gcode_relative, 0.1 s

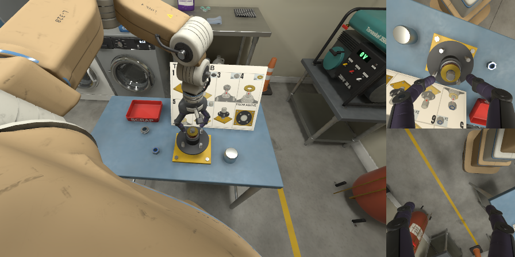R 298 -435 335, 0 0 -100, 0 100 0, 126, tips 0 -74 146, 0 74 147. L 349 241 174, -1 1 -100, -79 61 1, 55, tips 0 36 146, 0 -36 146. Base. Head 36 54. Camera 75 42 629, 48 34 -81, 58 -81 0

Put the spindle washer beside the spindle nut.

T2 G91 G1 X0.8 Y-0.3 Z-7.8 A0.0 B0.0 C0.0 S55.0
